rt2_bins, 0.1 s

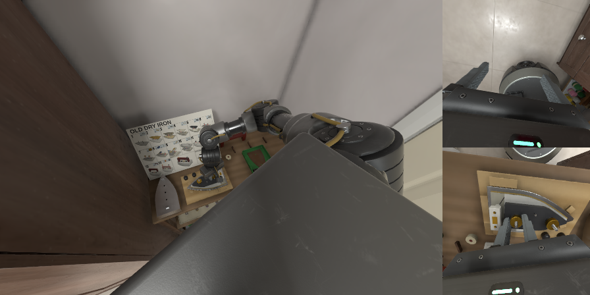R 396 -234 861, 0 0 -100, 1 100 0, 24. L -57 452 570, 0 0 -100, 93 -36 0, 110. Base. Head -40 55. Camera 105 -46 1610, 44 -37 -82, -64 -77 0

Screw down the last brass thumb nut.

0 128 128 128 128 128 171 165 128 128 128 128 128 128 0 128 128 128 128 128
